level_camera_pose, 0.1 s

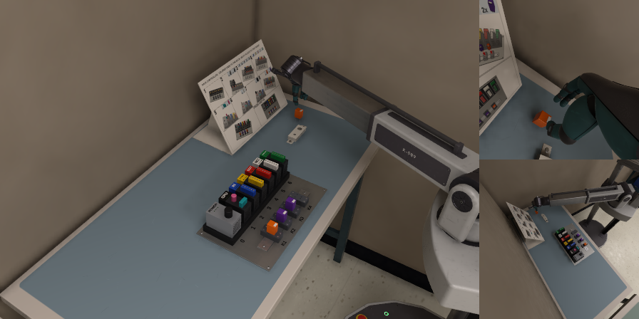R 261 1048 1602, 0 100 0, 62 0 79, 37, tips 15 22 121, 24 74 123, 7 74 122, -9 32 79, -18 32 71. Base. Camera 1142, 1 65 76, 100 -1 0
R565762651500600500562500579037t500500500i500500500m500500500r500500500l500500500 B500500500

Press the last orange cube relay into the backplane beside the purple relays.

R565765650500600500561500580037i500501500r500500498l501500501
